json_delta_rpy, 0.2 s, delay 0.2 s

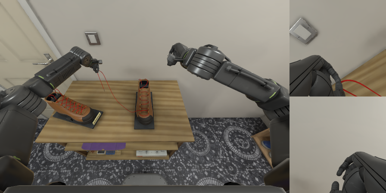R 554 -103 466, 50 37 -78, 87 -21 45, 6, tips 14 26 90, 15 52 91, 6 37 62, -8 34 56, -18 33 50. L 715 311 281, 7 1 -100, -99 -15 -7, 0, tips 15 -33 90, 16 -43 92, 6 -37 54, -9 -36 48, -18 -35 44. Base. Head 0 50. Camera 132 0 718, 64 0 -77, 0 -100 0

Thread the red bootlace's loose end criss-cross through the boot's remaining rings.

{"right": {"position": {"x": -3.4, "y": 5.4, "z": -4.7}, "rotation": {"roll": -3.5, "pitch": -2.8, "yaw": 1.8}}, "left": {"position": {"x": -8.4, "y": -9.4, "z": 12.8}, "rotation": {"roll": -0.5, "pitch": -1.0, "yaw": -0.3}, "grip": 0.01}}
